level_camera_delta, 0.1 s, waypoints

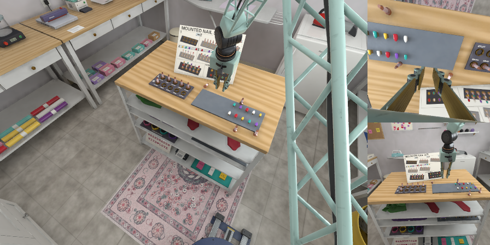R 215 668 765, 11 97 22, -86 -1 51, 30. Camera 777, 0 80 60, 100 0 0

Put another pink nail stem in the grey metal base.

R532499489499500499500
